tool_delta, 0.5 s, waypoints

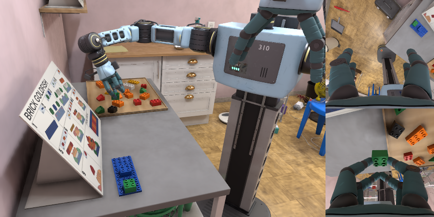R -165 389 911, 44 90 4, -9 -1 100, 25, tips 18 -20 130, 19 21 131, -19 5 126, -19 -5 126. L 197 105 400, 0 100 0, -80 0 60, 112, tips 19 66 131, 19 -66 131, -19 -66 131, -19 66 131. Base. Camera 511, 2 45 89, 100 -4 0

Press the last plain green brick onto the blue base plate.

R493382519462501420485t500521492i500466484m500486492r500514492 L500500500500500500500 B500500500
